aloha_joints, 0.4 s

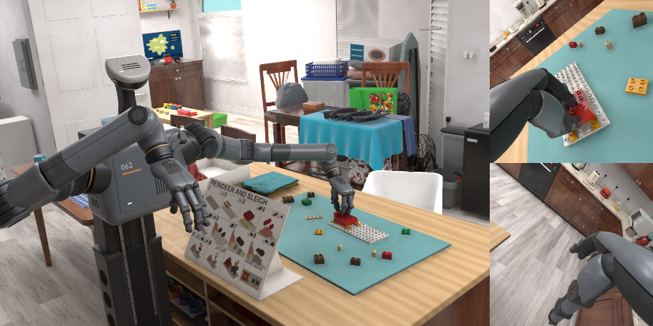R joints 75 67 -39 114 -108 97 -122, 494 -103 409, 0 0 -100, 100 0 0, 96, tips 17 -13 122, 29 106 123, 6 107 125, -18 107 121. L joints -33 58 42 62 104 -71 -68, 208 746 61, 5 -9 -99, -99 10 -5, 10, tips 15 -32 123, 24 -58 125, 6 -59 123, -14 -43 56. Torso joints 755. Base. Camera 1435 -649 862, -76 58 -30, 63 78 -8
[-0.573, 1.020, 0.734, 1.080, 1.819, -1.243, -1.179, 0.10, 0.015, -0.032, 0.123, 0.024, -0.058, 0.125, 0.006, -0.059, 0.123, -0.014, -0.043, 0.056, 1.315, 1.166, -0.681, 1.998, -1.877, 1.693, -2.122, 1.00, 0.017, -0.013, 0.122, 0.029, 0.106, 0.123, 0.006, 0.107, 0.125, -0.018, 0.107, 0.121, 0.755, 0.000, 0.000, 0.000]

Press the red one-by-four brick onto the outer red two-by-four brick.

[-0.579, 1.021, 0.737, 1.089, 1.819, -1.246, -1.172, 0.14, 0.015, -0.030, 0.124, 0.024, -0.060, 0.125, 0.006, -0.061, 0.123, -0.013, -0.043, 0.056, 1.313, 1.166, -0.681, 2.000, -1.878, 1.693, -2.121, 1.00, 0.017, -0.013, 0.122, 0.029, 0.106, 0.124, 0.006, 0.107, 0.125, -0.018, 0.107, 0.121, 0.756, 0.000, 0.000, 0.001]
